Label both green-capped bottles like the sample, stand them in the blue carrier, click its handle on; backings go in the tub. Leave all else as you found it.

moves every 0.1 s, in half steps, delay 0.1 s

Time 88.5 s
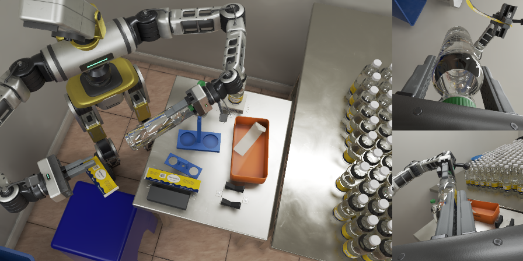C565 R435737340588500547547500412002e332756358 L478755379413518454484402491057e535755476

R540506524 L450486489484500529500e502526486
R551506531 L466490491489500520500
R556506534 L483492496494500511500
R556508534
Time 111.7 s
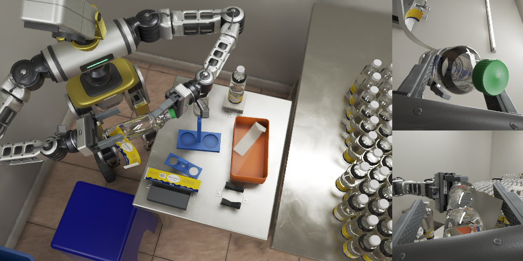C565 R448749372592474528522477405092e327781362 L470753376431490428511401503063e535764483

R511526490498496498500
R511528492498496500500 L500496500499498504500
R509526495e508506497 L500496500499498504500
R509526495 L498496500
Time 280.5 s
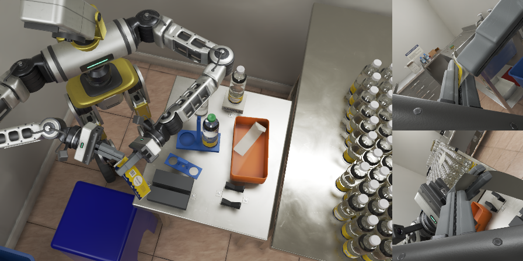C565 R450757349593516466466571439001e328755360 L446759338433500426452577543002e524763438

R502498500473474494500
R502498500475472494500
R502496500477472493500
R502496500477474495500
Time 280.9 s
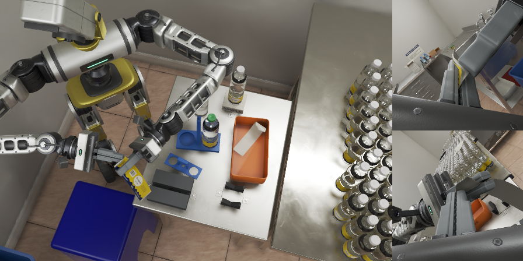C565 R450757348598507483482559421001e324756362 L446759338433500426452577543002e524763438

R502496500479476495500
R504496499481478495500
R504496499481480493500
R504496497478480491500
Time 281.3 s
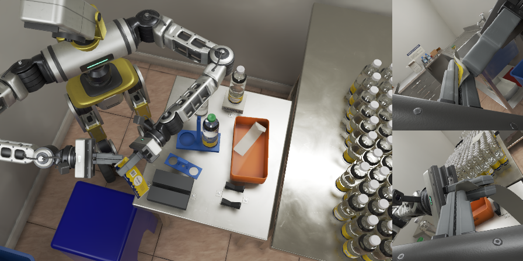C565 R449757348600502501500546411001e324750363 L447759337434499425451577542002e524763438

R504496497476480491500
R504496497478480491500
R504494497485488492500
hold
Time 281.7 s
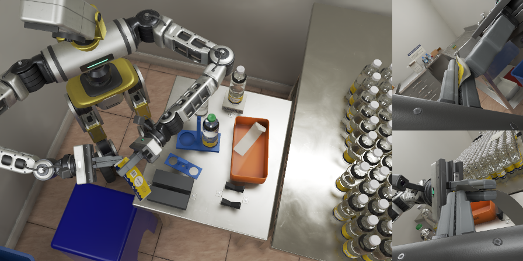C565 R449757348599497514515533407001e326750362 L447759337434499425452577542002e524763438

hold
hold
R506494497
hold
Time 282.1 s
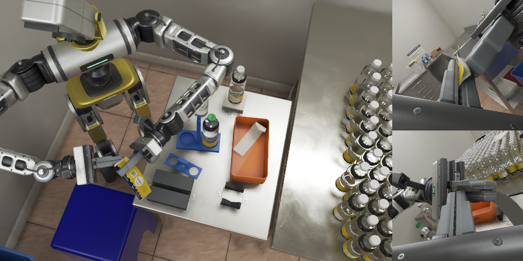C565 R449757348599497515515533407001e326750362 L447759337434499425452577542002e524763438

hold
hold
hold
hold
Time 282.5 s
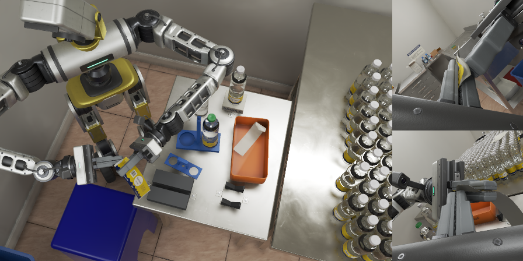C565 R449757348599497514515533407001e326750362 L447759337434499425452577542002e524763438

hold
hold
hold
hold
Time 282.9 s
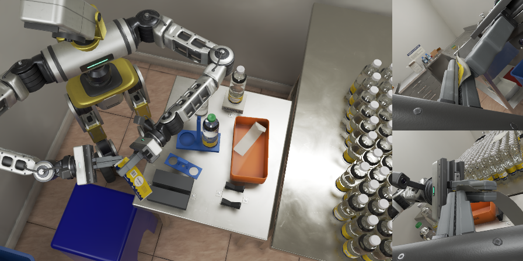C565 R449757348599497514515533407001e326750362 L447759337434499425452577542002e524763438

hold
hold
hold
hold
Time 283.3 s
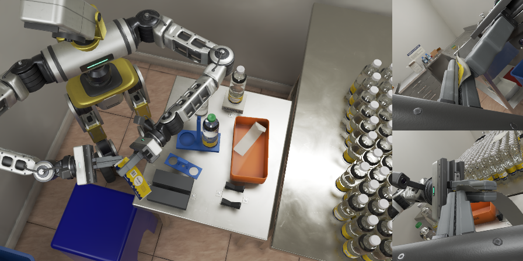C565 R449757348599497514515533407001e326750362 L447759337434499425452577542002e524763438

hold
hold
hold
hold
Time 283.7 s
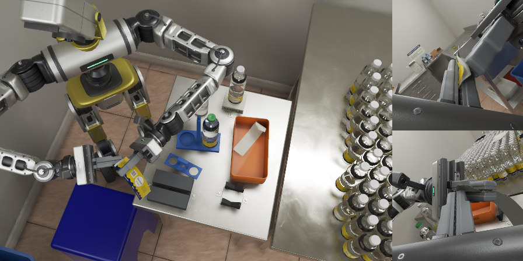C565 R449757348599497514515533407001e326750362 L447759337434499425452577542002e524763438

hold
hold
hold
hold
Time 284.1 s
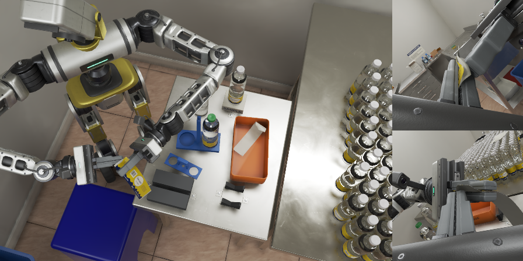C565 R449757348599497514515532407001e326750362 L447759337434499425452577542002e524763438

hold
hold
hold
hold
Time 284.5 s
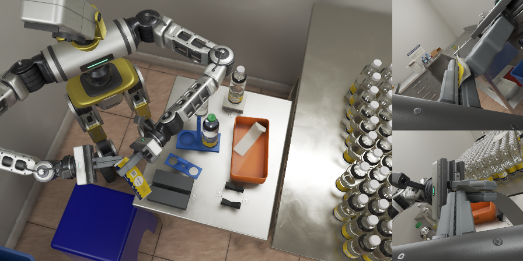C565 R449757348599497514515532407001e326750362 L447759337434499425452577542002e524763438

hold
hold
hold
hold
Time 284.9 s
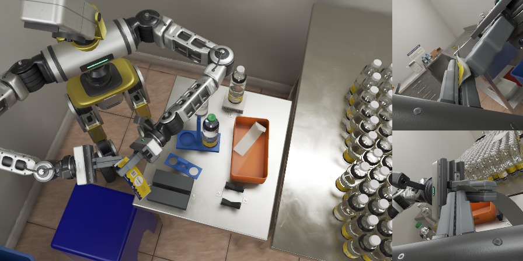C565 R449757348599497514515532407001e326750362 L447759337434499425452577542002e524763438

hold
hold
hold
hold
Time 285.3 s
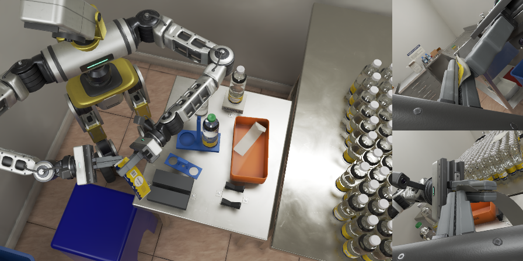C565 R449757348599497514515532407001e326750362 L447759337434499425452577542002e524763438

hold
hold
hold
hold
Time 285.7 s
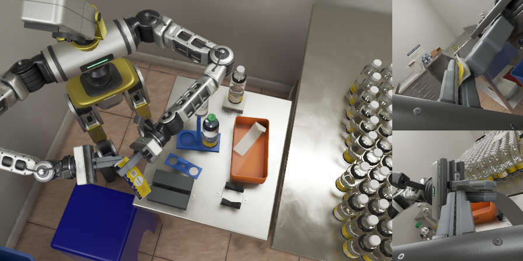C565 R449757348599497514515532407001e326750362 L447759337434499425452577542002e524763438

hold
hold
hold
hold
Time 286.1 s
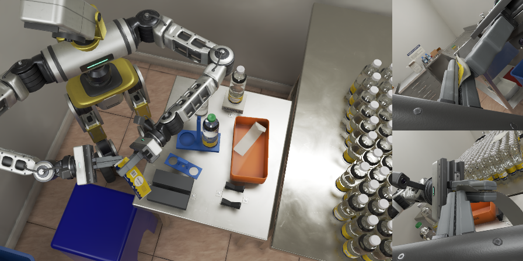C565 R449757348599497514515532407001e326750362 L447759337434499425452577542002e524763438

hold
hold
hold
hold
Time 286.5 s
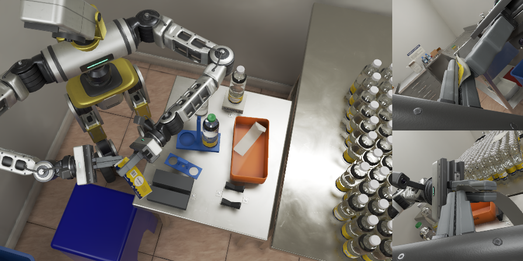C565 R449757348599497514515532407001e326750362 L447759337434499425452577542002e524763438

hold
R504494497
R502496500
R500498500
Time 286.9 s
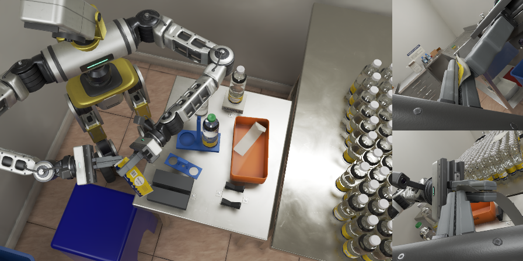C565 R449757348599497514515532407001e326750362 L447759337433499425452577542002e524763438

R500500502
R500500502
R500500502500500500510
R500500502500500500507
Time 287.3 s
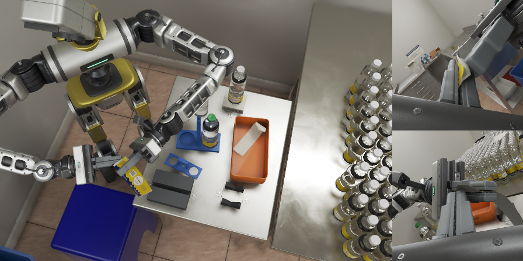C565 R449758349599496515515532407010e326751362 L446759337433500425452577542002e524763438

hold
R499502496
R495502497
R491502495
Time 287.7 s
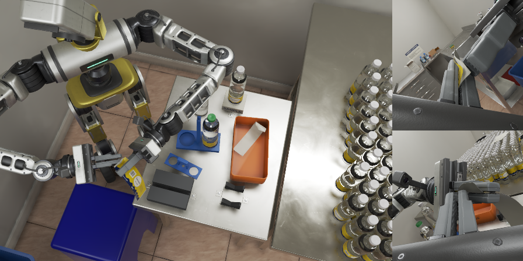C565 R448758349599496515515532406005e325751362 L446760338433500426452577543002e524763438

R487502496500502500507
R483502496
R481502497
R482500499506504501500
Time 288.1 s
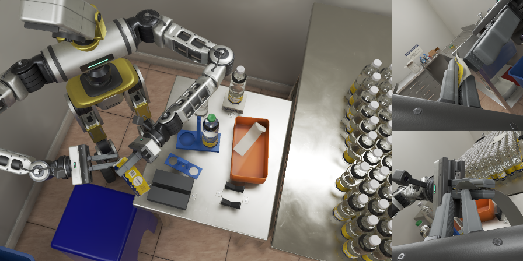C565 R445758348599496514514531406012e323751363 L446759338433500426452577543002e524762438

R484500498515510504508
R486496500527520506500
R490492502539532506500
R494492503546538509500
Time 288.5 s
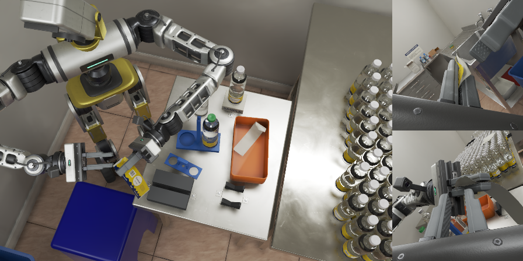C565 R442757348600498498499549413020e317753368 L446759338433500426452577543002e524763438

R492496503548538511500
R490496503548538509500
R490498503550540509500
R494496501550540511500
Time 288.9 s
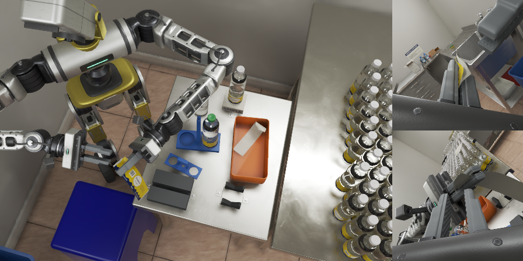C565 R440756349595511472473576440020e316757368 L446760338433500426452577543002e524763438

R498494498548540511500
R503494493548540511500
R507494491548540509500
R508494489548540509500
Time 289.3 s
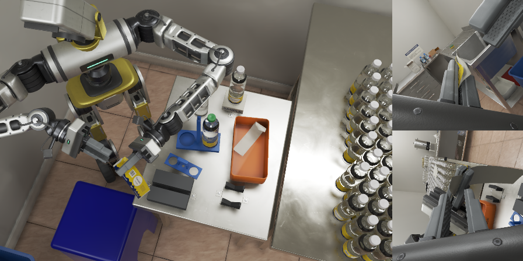C565 R440755348582532453455587482020e325749363 L446759338433500426452577543002e524762438

R508494489548540511500e560444483
R507494491550540511500
R507494493548538509500
R505494495538532508500
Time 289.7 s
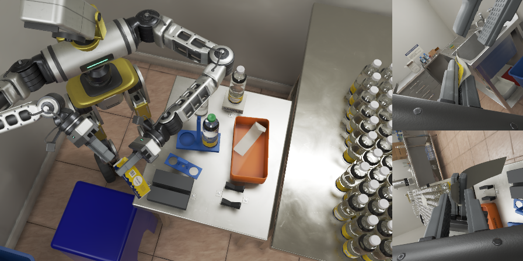C565 R442753346564556448450582527020e338738360 L446759338433500426452577543002e524762438

R504496497527522506500
R502498498514512502500
hold
hold
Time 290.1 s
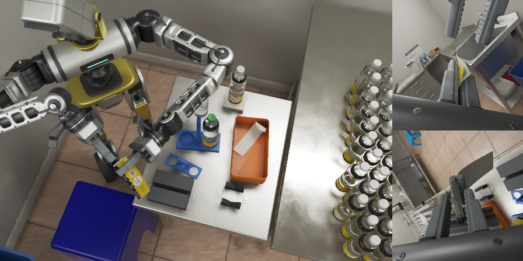C565 R443753346557565449452576543020e343735360 L446759338433500426452577543002e524762438

R500500500
hold
hold
hold
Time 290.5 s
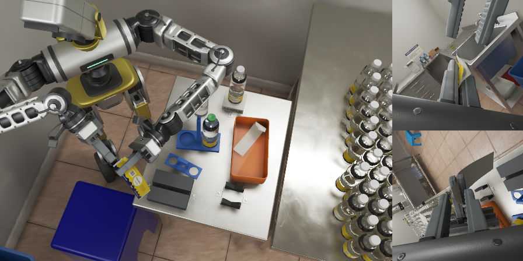C565 R443753346557564449452577543020e343735360 L446759338433500426452577543002e524762438

R501500496507500509492
R503500493517500520500
R507498491527500528500
R509498491532500536500
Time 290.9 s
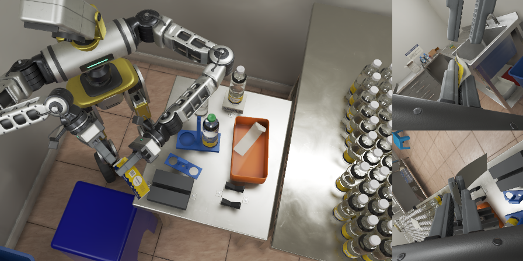C565 R443753344548577457443564551012e349733359 L446759338433500426452577543002e524762438

R507498493529500534500
R505500493524500527500e552478506
R503504493512500514500
R503508495
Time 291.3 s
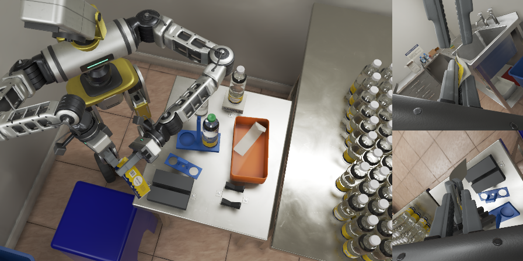C565 R444752343531591472432542560012e360729360 L446760338433500426452577543002e524762438

R504512497500500500500
R504508497500500500488
hold
hold
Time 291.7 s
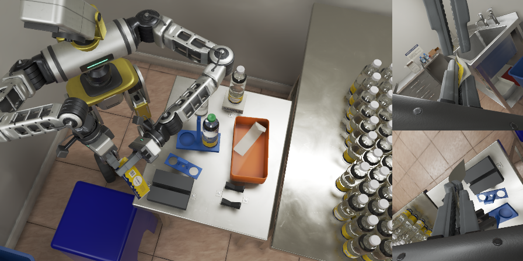C565 R445754342531591472432542560001e360729360 L446760338433500426452577543002e524762438

hold
hold
hold
hold
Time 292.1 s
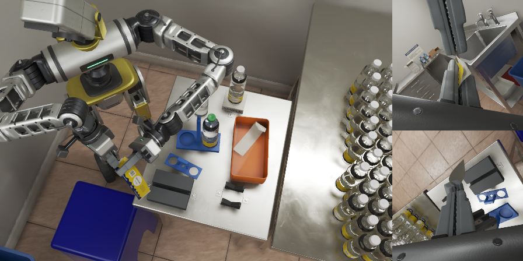C565 R445754342531591472432542560001e360729360 L446759338433500426452577543002e524762438

hold
hold
hold
L500502500505500505540
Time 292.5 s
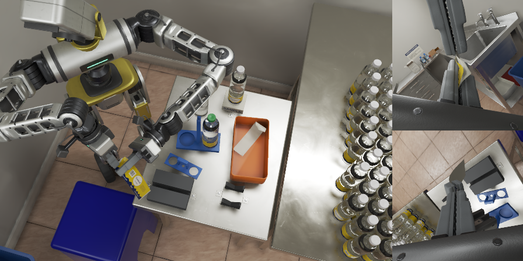C565 R445754342531591472432542560001e360729360 L446759338433500426452577543002e524762438

L498502502512500512540
L496504503517500520525
R500500500 L498502502522500523500
L498502502519500521500
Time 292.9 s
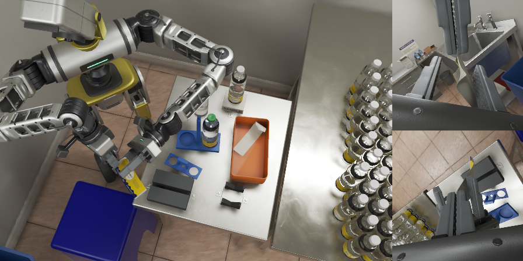C565 R445754342531591472432542560001e360729360 L445760338433500426443564552044e524762438

L499502504515500516500
L505502509507500509500
L517500518
L527498530
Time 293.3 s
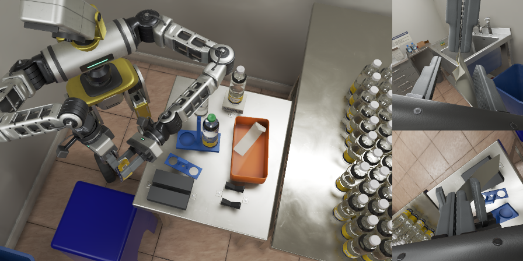C565 R445754342531591472432542560001e360729360 L447760340433500426438556555044e525762440

L534498539
L535498541
L534498539502500502486
L525496533505500505500
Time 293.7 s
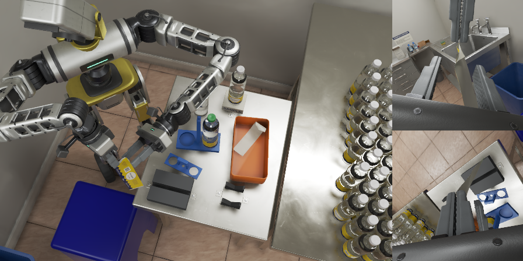C565 R445754342531591472432542560001e360729360 L454760349433500426438555556044e530763450

L514492522510500513500
L504490512517500518500
L497488507521500521500
L494488503522500525500
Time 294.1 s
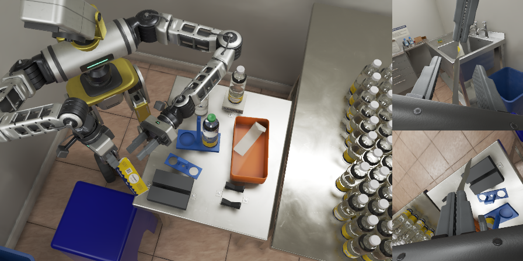C565 R445754342531591472432542560001e360729360 L456758352433500426433544560044e531762454

L494488503522500525500
L492488503522502525500
L493488505522500523500
L494490503517500518500
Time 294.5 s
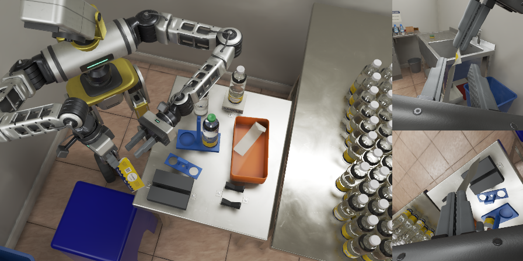C565 R445754342531591472432542560001e360729360 L454755353433500426427517566030e531758454

L496492503512500514500
hold
hold
hold
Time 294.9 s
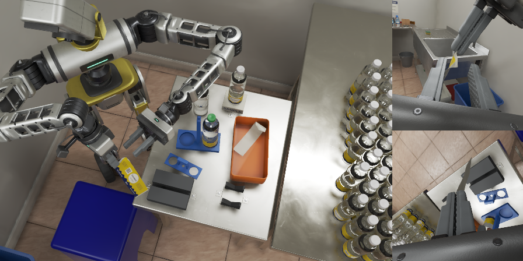C565 R445754342531591472432542560001e360729360 L454754353433500426426509567030e531757454

hold
hold
hold
hold
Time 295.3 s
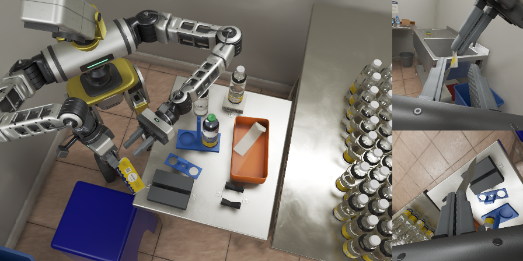C565 R445754342531591472432542560001e360729360 L454754353433500426426509567030e531757454

L500500500491500491490
L498500500481500479500
L498502500471500466500
L496502499461500455500
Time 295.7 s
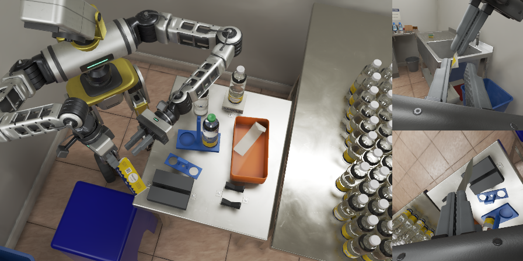C565 R445754342531591472432542560001e360729360 L454754353433500426428523565020e531757454

L496504499456500452500
L496504499459500454500
L498502500466500463500
L498500500476500473500
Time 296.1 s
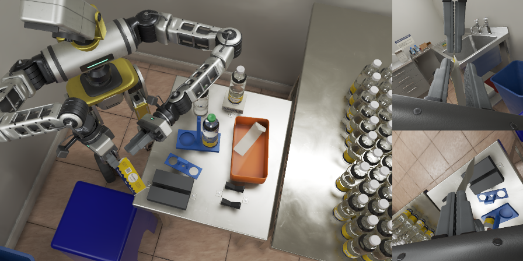C565 R445754342531591472432542560001e360729360 L453755353433500426445567550020e531758453

L498500500486500486500
hold
hold
hold
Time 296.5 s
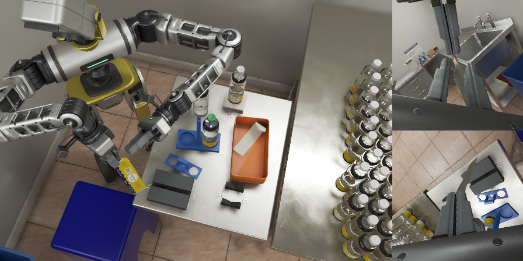C565 R445754342531591472432542560001e360729360 L453755353433500426449574545020e531759453

hold
hold
hold
hold
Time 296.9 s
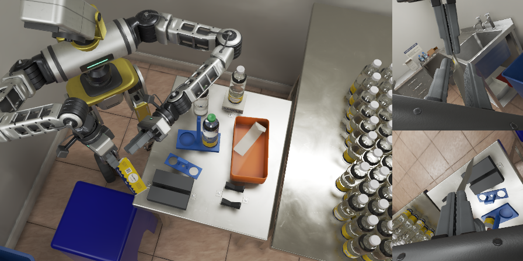C565 R445754342531591472432542560001e360729360 L453755353433500426449573545020e531759453

hold
hold
hold
hold
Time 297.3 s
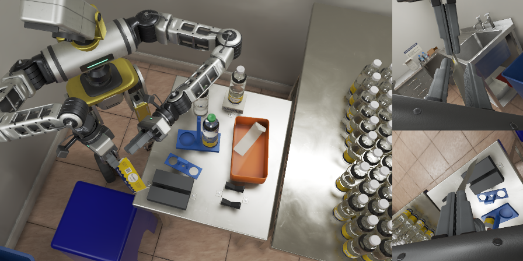C565 R445754342531591472432542560001e360729360 L453755353433500426449573545020e531759453

hold
hold
hold
hold
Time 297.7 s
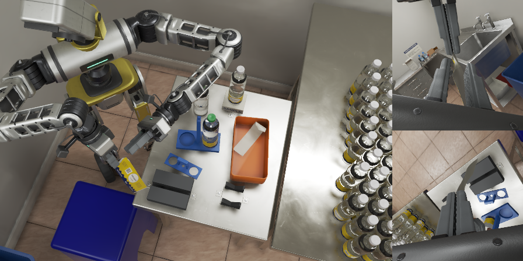C565 R445754342531591472432542560001e360729360 L453755353433500426449573545020e531759453

hold
hold
hold
hold
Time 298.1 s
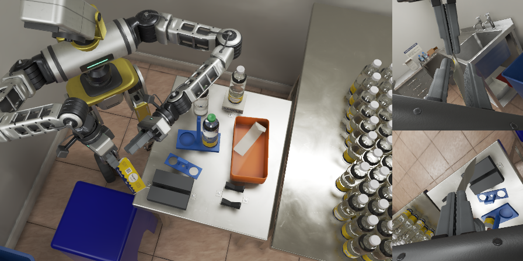C565 R445754342531591472432542560001e360729360 L453755353433500426449573545020e531759453

hold
hold
hold
hold
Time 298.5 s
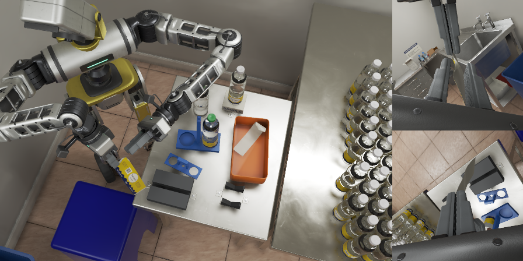C565 R445754342531591472432542560001e360729360 L453755353433500426449573545020e531759453

hold
hold
hold
hold
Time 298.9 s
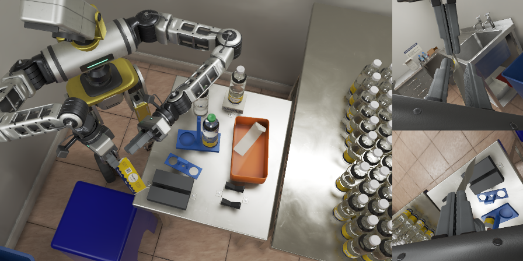C565 R445754342531591472432542560001e360729360 L453755353433500426449573545020e531759453

hold
hold
hold
hold
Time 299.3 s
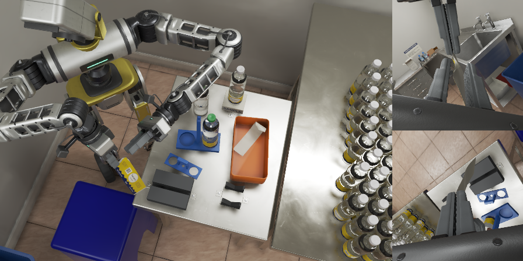C565 R445754342531591472432542560001e360729360 L453755353433500426449573545020e531759453

hold
hold
hold
hold
